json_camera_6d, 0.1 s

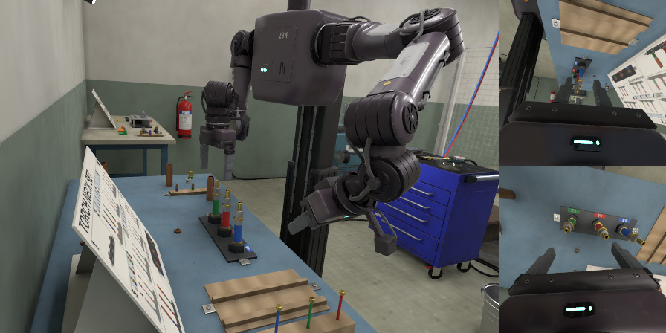R -96 11 926, -8 96 26, 62 25 -75, 110. L 104 110 623, -44 48 76, -84 7 -53, 40. Base. Camera 434, 8 -96 -25
{"right": {"position": [-0.096, 0.011, 0.926], "rotation": [0.783, -0.101, 0.614, 0.617, 0.247, -0.747], "gripper": 0.110}, "left": {"position": [0.104, 0.110, 0.623], "rotation": [0.313, 0.872, -0.376, -0.843, 0.073, -0.533], "gripper": 0.040}, "base": [0.000, 0.000, 0.000]}

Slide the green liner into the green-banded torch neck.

{"right": {"position": [-0.097, 0.010, 0.927], "rotation": [0.783, -0.101, 0.614, 0.617, 0.247, -0.747], "gripper": 0.110}, "left": {"position": [0.103, 0.109, 0.624], "rotation": [0.313, 0.872, -0.376, -0.843, 0.073, -0.533], "gripper": 0.040}, "base": [0.000, 0.000, 0.000]}
